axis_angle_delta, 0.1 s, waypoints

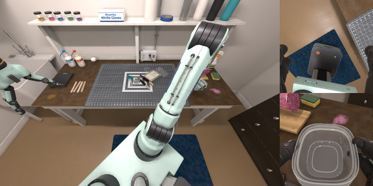R 61 -848 897, -38 -70 -60, -88 48 -1, 105, tips 0 -67 176, 15 63 178, -15 58 178. L 590 112 1119, 0 0 -100, 31 -95 0, 152, tips 0 92 177, 15 -91 178, -15 -91 178. Camera 23 -54 1507, 43 -43 -79, -71 -70 0

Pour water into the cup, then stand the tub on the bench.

right position: -2.0 -1.5 -4.3; rotation: -0.21 0.27 -0.94 1.2; gripper: 9.0; thumb: 0.0 2.4 -0.1; index: 0.0 -2.1 0.0; middle: 0.0 -1.7 -0.1
left position: 0.0 0.0 0.0
